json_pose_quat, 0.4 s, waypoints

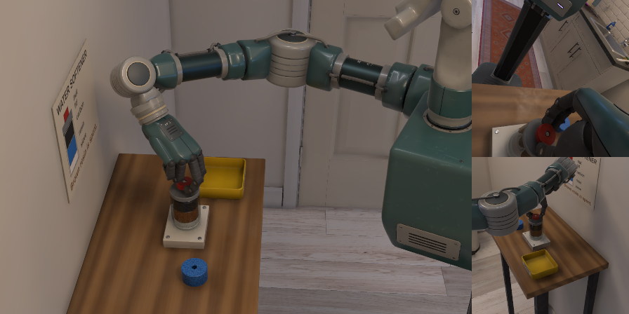R 518 102 126, 0 0 -100, -97 23 0, 23, tips 15 27 124, 24 65 125, 6 64 124, -10 43 56, -22 42 51. Base. Camera -75 1007 985, 38 -71 -60, -88 -47 0
{"arm": {"position": [0.518, 0.102, 0.126], "rotation": [0.002, -0.622, 0.783, 0.001], "gripper": 0.023, "thumb": [0.015, 0.027, 0.124], "index": [0.024, 0.065, 0.125], "middle": [0.006, 0.064, 0.124], "ring": [-0.010, 0.043, 0.056], "little": [-0.022, 0.042, 0.051]}, "base": [0.000, 0.000, 0.000]}

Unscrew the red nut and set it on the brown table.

{"arm": {"position": [0.516, 0.101, 0.125], "rotation": [-0.004, -0.662, 0.750, -0.002], "gripper": 0.007, "thumb": [0.016, 0.042, 0.120], "index": [0.023, 0.058, 0.123], "middle": [0.006, 0.061, 0.123], "ring": [-0.010, 0.044, 0.056], "little": [-0.021, 0.041, 0.051]}, "base": [-0.001, 0.000, -0.001]}
